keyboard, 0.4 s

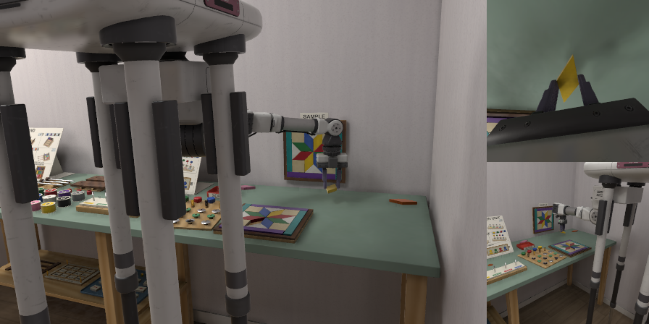R 321 409 1423, 0 100 0, 100 0 -10, 37. Base. Camera 479, -1 21 98, 100 4 0

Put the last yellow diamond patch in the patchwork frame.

> a76 r9 s58 e5 x5
